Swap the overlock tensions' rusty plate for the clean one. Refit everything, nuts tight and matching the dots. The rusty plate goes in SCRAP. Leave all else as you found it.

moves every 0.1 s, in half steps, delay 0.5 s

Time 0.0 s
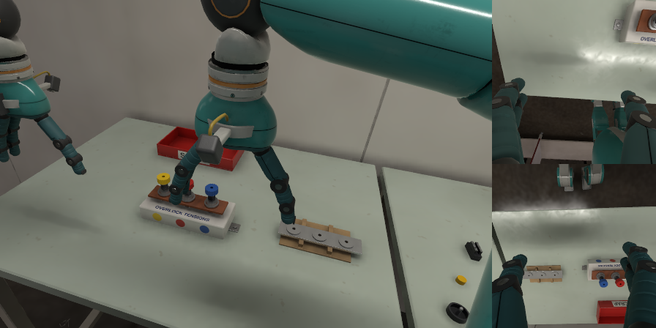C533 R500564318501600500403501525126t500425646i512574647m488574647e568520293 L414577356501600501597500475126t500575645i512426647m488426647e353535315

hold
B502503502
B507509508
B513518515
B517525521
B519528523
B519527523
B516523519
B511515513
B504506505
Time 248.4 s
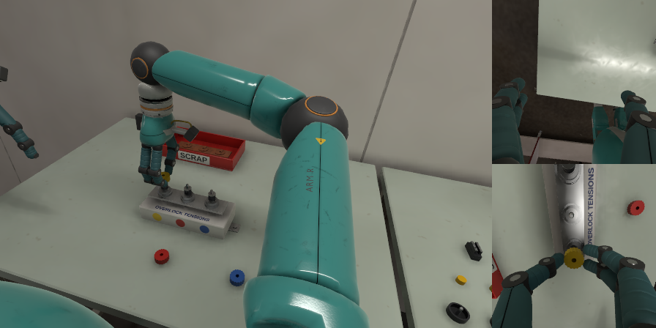C533 R462596375500600500495500400024t500479645i512520646m488520646e526548339 L386577365501600501599500485126t500575645i512426647m488426647e330536318

Rt500502500
Rt500499501i500497501m500498501
R500500500500502500500t500498501i500496501m500497501
R500500500500506500500i500496500
R500500500500520500500t500503499i500499499m500499499
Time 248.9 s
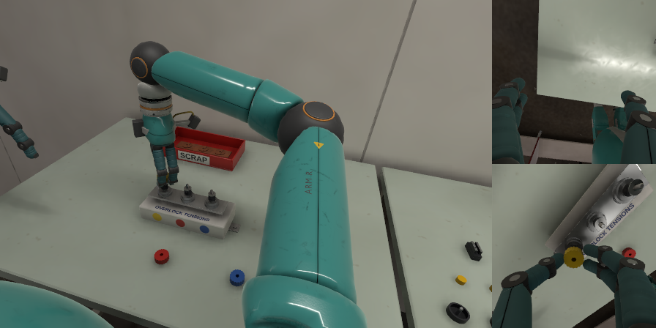C533 R461596375500600499547500412024t500479645i512520646m488520646e526549339 L386577365501600501599500485126t500575645i512426647m488426647e330536318

R500500500500536500500t500508498i500496498m500496498
R501500502500570500500t500511497i500494498m500494498e505490496
R503500500500602500500t500506499i500496499m500498500
R502500499499616498500t500506499i500495499m500498500e503484495
R502500499499618498500t500507498i500494498m500497499
R502500499499618498500t500509497m500496498
R502500499498618501500t500510496i500492497m500494498e503484495
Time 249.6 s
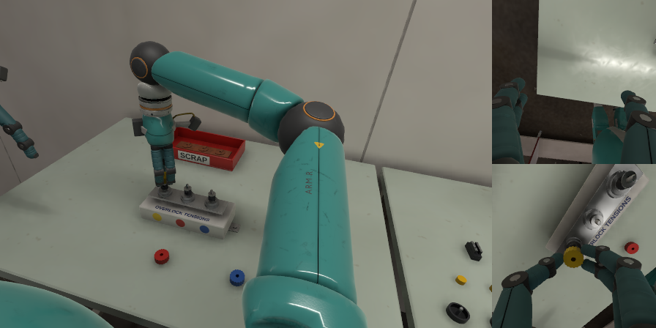C533 R461596374500600500533500406021t500479645i512517646m488517646e526549339 L386577365501600501599500485126t500575645i512426647m488426647e330536318

R502500499498620501500t500511496m500494498
R500500497499620498500t500512496i500490497m500493498
R500500497497620500500
R499500498498620501500t500511496e499484496
R499500498500618500500m500493497
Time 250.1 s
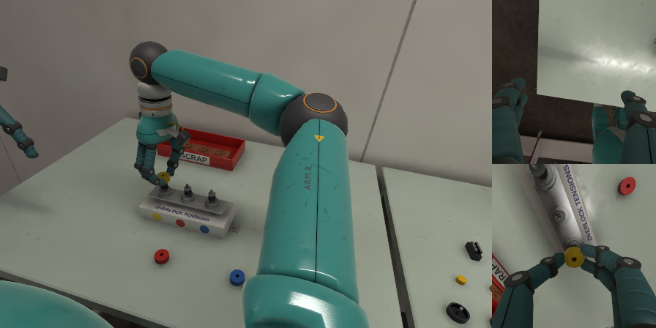C533 R461596375500600500427500431019t500480645i512517646m488516646e526544338 L386577365501600501599500485126t500575645i512426647m488426647e330536318

R499500498499618498500e499482493
R499500498497618500500
R499500498498618501500e498482494
R499500498500620500500
R500500500500620500500e493476492
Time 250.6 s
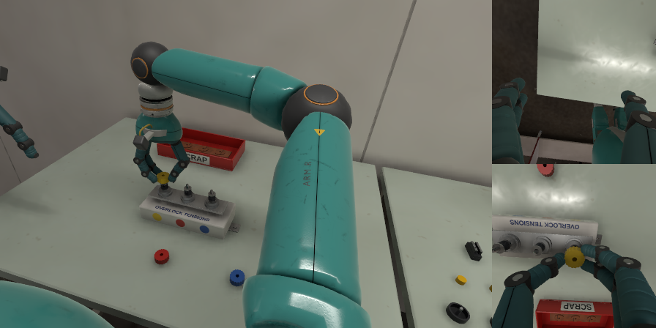C533 R462596375500600500407500536018t500481645i512517646m488515646e526541337 L387577365501600501599500485126t500575645i512426647m488426647e330535318

R498500501498618501500
R500500500498618501500
R500500500499620498500e495480491
R498500501499618498500
R498500501500618500500e492478491
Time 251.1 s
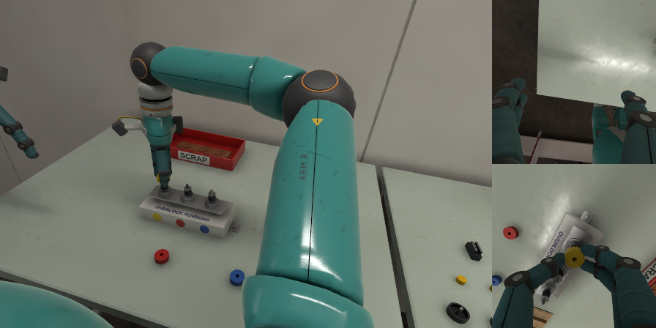C533 R462596374500600500481500598018t500481645i512517646m488515645e525537335 L387577365501600501599500485126t500575645i512426647m488426647e330536318

R500500500500620500500
R501500502498620501500e489472488
R501500502498610501500
R501500502500570500500
hold
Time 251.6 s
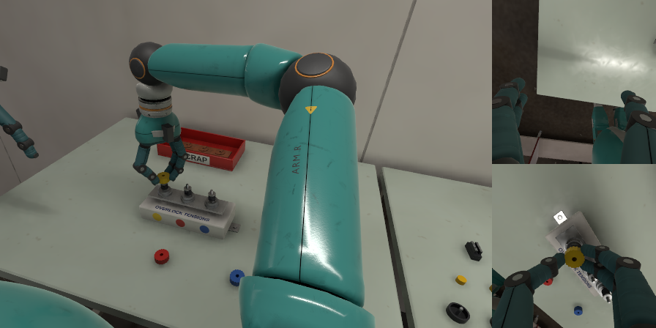C533 R461597374500600500586500551018t500481645i512517646m488515645e523530333 L386577365501600501599500485126t500575645i512426647m488426647e330536318

R500500500500504500500
hold
hold
R501500502500498500500t500509497i500493498m500495499
R501500502500494500500t500503499i500497499m500498499
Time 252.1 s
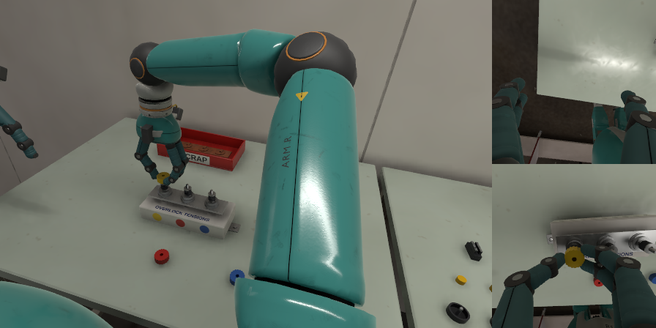C533 R461597374500600500595500469018t500481645i512517646m488515645e521526331 L386577365501600501599500485126t500575645i512426647m488426647e330535318

R500500500500482500500t500499500i500501500m500501500
R500500500500464500500t500498500i500502500m500502500
R500500500500430500500t500498500i500502500m500503500
R500500500500398500500e508516506
R501500502500384500500
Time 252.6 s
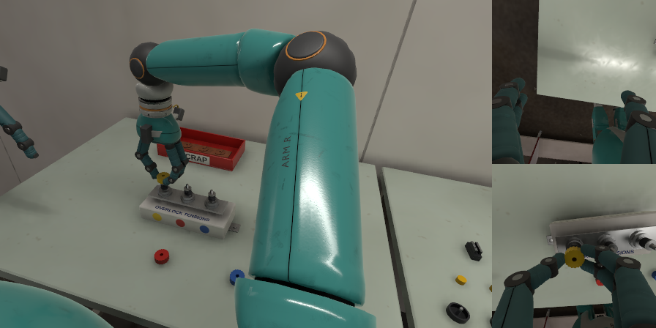C533 R461597374500600500595500468018t500481645i512517646m488515645e521526331 L386577365501600501599500485126t500575645i512426647m488426647e330535318

R500500500500382500500
R500502500503380500500i500501500e509520508
R500500500503380500500i500502500m500501501
R500500500500382500500m500502501
R502500499500382500500e508520506
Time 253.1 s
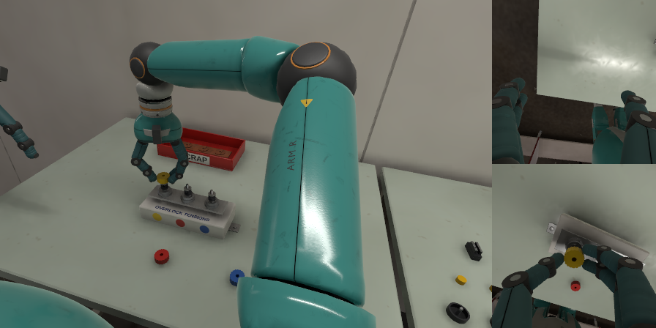C533 R461596375500600500596500529024t500478646i512519647m488518645e522529332 L387577365501600501599500485126t500575645i512426647m488426647e330536318

R500500500501380502500
R500500500500382500500m500501500e504516505
R500502500502382499500
R500500500503380500500m500501500
R500500500500380500500e504518505
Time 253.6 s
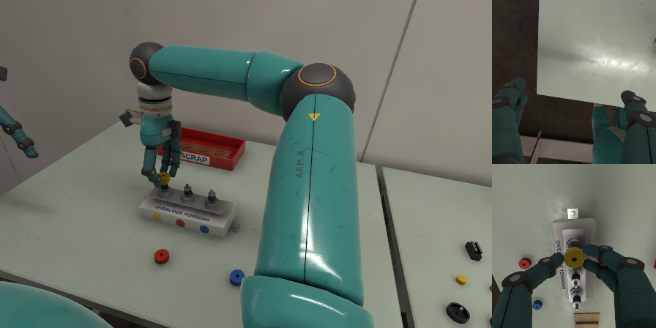C533 R461597375500600500516500599026t500478645i512521647m488520646e524535335 L386577365501600501599500485126t500575645i512426647m488426647e330536318

R500500500500382500500
R498500501500382500500e498512504
R500500500502380499500
R500500500503380500500
R500502500501382502500e503512503
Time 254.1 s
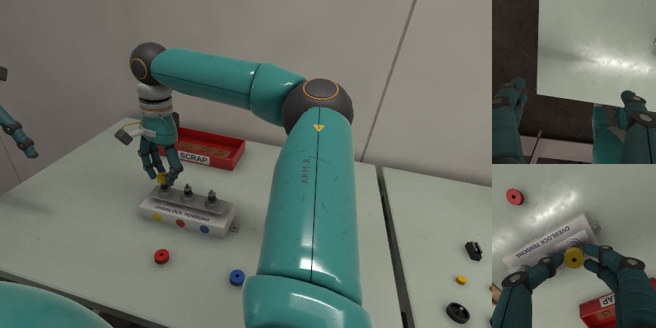C533 R462597374500600500412500547026t500478645i512521647m488521646e526541337 L387577365501600501599500485126t500575645i512426647m488426647e330536318

R500500500500382500500
R500498500502380499500
R499502498500380500500e501510502
R499500498501382502500
R500500500501382502500
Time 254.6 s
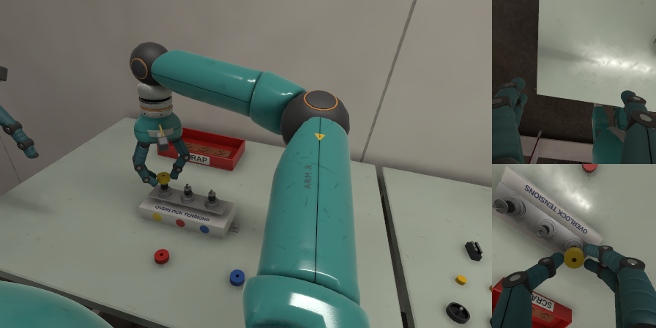C533 R462597375500600500413500451027t500478645i512521647m488521646e526545338 L386577365501600501599500485126t500575645i512426647m488426647e330536318

R500502500502390499500e501512502
R500500500502430499500
R500498500500474500500
R500500500
hold
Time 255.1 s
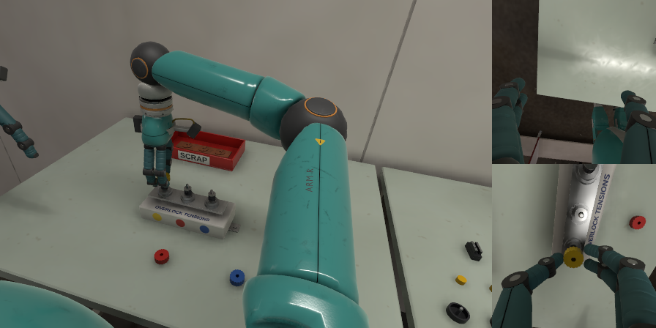C533 R461596374499600500517500401027t500477646i512521647m488521646e526549339 L386577365501600501599500485126t500575645i512426647m488426647e330535318

Rt500504500i500496500m500496500
R500500500500504500500t500505500i500495500
R500500500500506500500t500501500i500495500m500496500
R502500499500518500500t500502499i500499500m500500499
R502500499500536500500t500507497i500497498m500497499
R500500500500570500500t500510496i500495497m500495498e500488497
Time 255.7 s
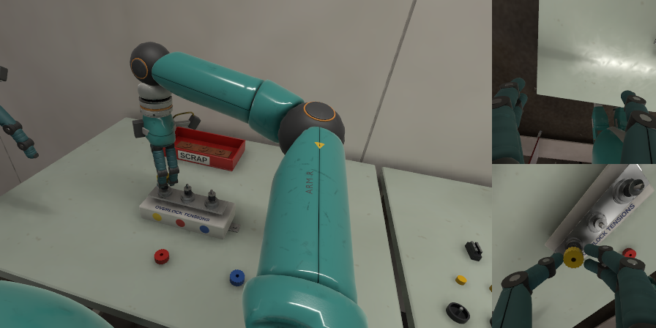C533 R461597375500600500547500412027t500477646i512521647m488521646e526549339 L387577365501600501599500485126t500575645i512426647m488426647e330535318

R500500500499602498500t500511496i500494497
R502498499499616498500t500511496i500493498m500495498
R502498499498620501500t500512496i500492498m500494498e500486497
R502498499498620501500
R500498497499620498500t500512496m500494498
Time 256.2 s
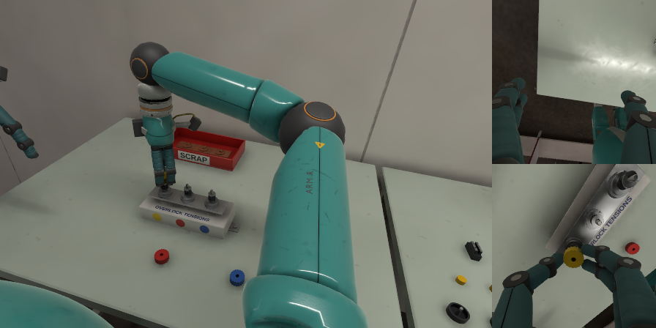C533 R461597375500600500527500404021t500479645i512517646m488517646e526548339 L386577365501600501599500485126t500575645i512426647m488426647e330536318

R500500497499618498500i500491497e499484496
R500500497498618501500
R500498497498620501500
R499498498497620500500e498480494
R499500498499618498500
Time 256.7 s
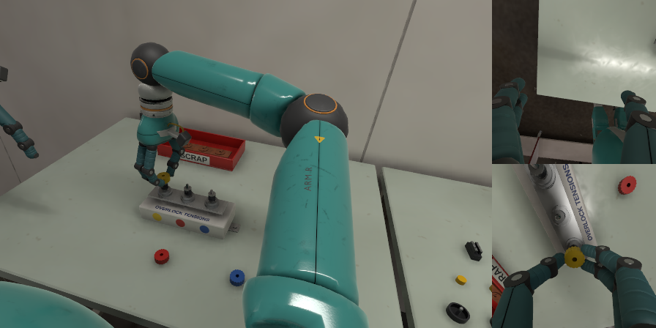C533 R461597375500600500427500432019t500481645i512517646m488516645e526545338 L386577365501600501599500485126t500575645i512426647m488426647e330536318

R499498498500618500500
R499498498500620500500e498482494
R499500498498620501500
R497500500498618501500e496480493
R498498501500618500500
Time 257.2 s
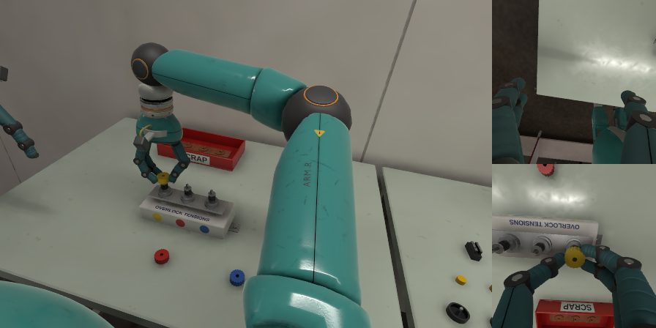C533 R462597375500600500407500536019t500481645i512517646m488516645e526541337 L387577365501600501599500485126t500575645i512426647m488426647e330535318

R498498501499620498500
R498500501498620501500e492478494
R498500501500620500500
R498498501500620500500
R500500503498618501500e492478491
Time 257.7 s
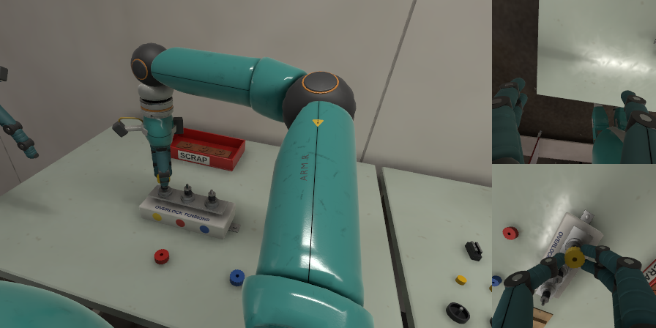C533 R462597374500600500491500600019t500481645i512517646m488516645e525536335 L387577365501600501599500485126t500575645i512426647m488426647e330536318

R501500502498618501500
R501500502499620498500
R501500502499612498500
R501500502500568500500e493482492
R501500502500524500500
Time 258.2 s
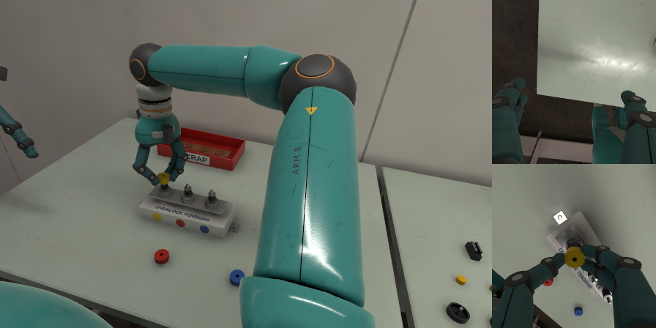C533 R461597374500600500580500560018t500481645i512517646m488516645e523532334 L387577365501600501599500485126t500575645i512426647m488426647e330536318

hold
R501500502500500500500
Rt500509497i500493498m500495498
R503498500500498500500t500503499i500498499m500498499
R503498500500494500500t500499500i500501500m500501500
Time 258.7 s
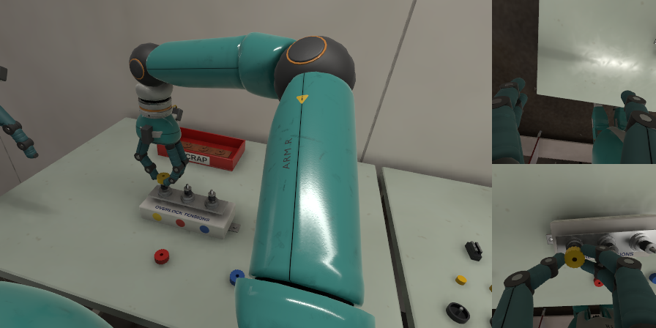C533 R461597374500600500595500469019t500481645i512517646m488516645e521526331 L386577365501600501599499485126t500575645i512426647m488426647e330535318

R501500502500480500500t500498500i500502500m500502500
R500500500500462500500i500502500m500502500
R500500500500430500500
R500500500503402500500e509518508
R500500500503388500500
R502500499500384500500e508522509
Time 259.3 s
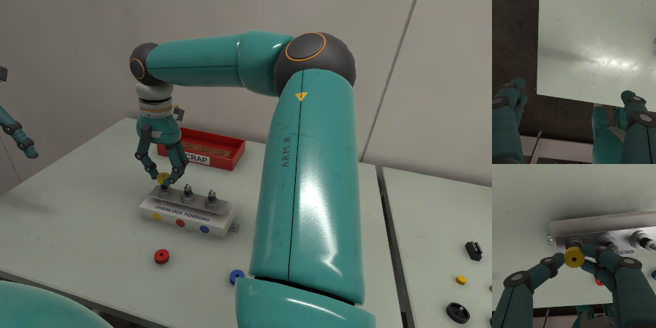C533 R461597374500600500595500468020t500479645i512518646m488516645e521526331 L386577365501600501599500485126t500575645i512426647m488426647e330535318

R502500499500384500500
R500500500500384500500i500501500m500501500e508520506
R500502500500384500500
R500500500503384500500e505516506
R500500500501384502500m500501501
